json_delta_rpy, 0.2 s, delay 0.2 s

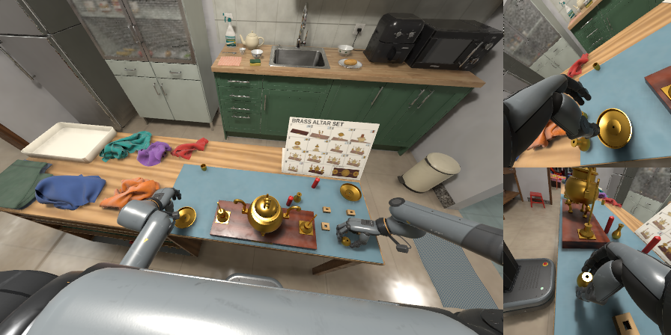R 344 -359 38, -35 21 -91, 51 86 0, 31, tips 17 20 124, 25 68 125, 6 68 124, -13 40 59. L 375 347 140, 5 2 -100, -97 -22 -5, 52, tips 17 -13 124, 27 -81 125, 6 -82 125, -13 -40 67. Base. Camera 125 8 772, 60 7 -80, 11 -99 0

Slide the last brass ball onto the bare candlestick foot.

{"right": {"position": {"x": -0.1, "y": -0.5, "z": 5.0}, "grip": 0.17, "thumb": {"thumb_x": 0.1, "thumb_y": 2.7, "thumb_z": -1.0}, "index": {"index_x": -1.0, "index_y": -1.1, "index_z": -0.1}, "middle": {"middle_x": 0.0, "middle_y": -2.1, "middle_z": -0.4}}, "left": {"grip": 0.55}}
